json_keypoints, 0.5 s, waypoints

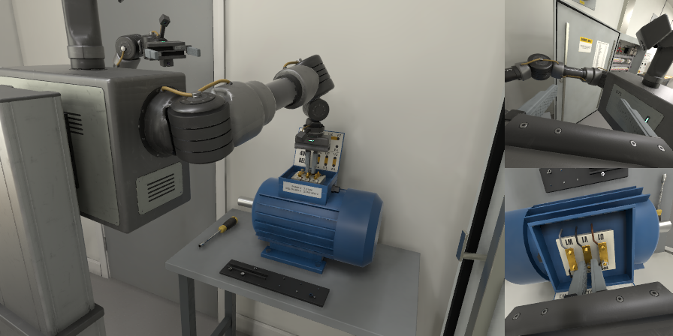R 678 -239 302, 0 0 -100, -15 99 0, 9. L 370 61 673, -46 -89 -7, -88 46 -6, 110. Base. Camera -394 -632 701, 81 47 -33, 51 -86 2
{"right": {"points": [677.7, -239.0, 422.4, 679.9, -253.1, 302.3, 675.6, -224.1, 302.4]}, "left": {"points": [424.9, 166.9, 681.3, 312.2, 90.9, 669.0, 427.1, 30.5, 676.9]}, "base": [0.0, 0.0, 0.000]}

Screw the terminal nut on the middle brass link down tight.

{"right": {"points": [677.9, -238.6, 422.0, 667.2, -257.9, 302.0, 688.7, -219.1, 302.1]}, "left": {"points": [424.8, 167.0, 681.3, 312.2, 90.9, 669.0, 427.1, 30.6, 676.9]}}
